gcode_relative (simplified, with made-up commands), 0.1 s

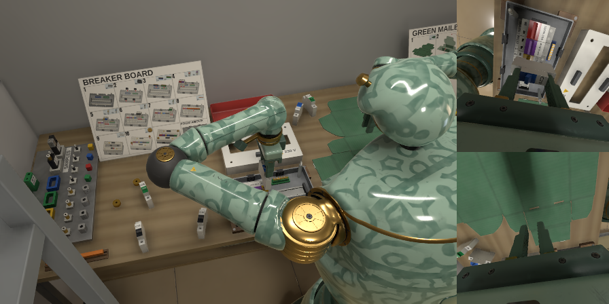R 361 -251 953, 0 0 -100, -95 32 0, 18. L 381 123 964, 1 0 -100, 95 -31 1, 44. Base. Camera -158 508 1761, 60 -30 -74, -49 -87 -5

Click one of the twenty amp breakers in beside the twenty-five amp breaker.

T2 G91 G1 X-2.7 Y-4.3 Z-11.2 A0.0 B0.0 C0.0 S33.1
